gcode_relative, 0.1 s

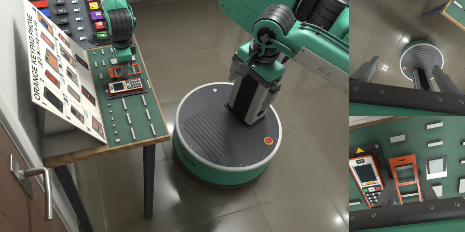R 518 -170 22, 0 -1 -100, -35 -94 1, 48. L 398 269 252, 0 0 -100, 0 -100 0, 110. Base. Camera 928 568 893, -40 -43 -81, -79 61 7

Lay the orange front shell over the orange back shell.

T1 G91 G1 X4.3 Y6.3 Z5.9 A0.0 B0.0 C0.0 S45.3
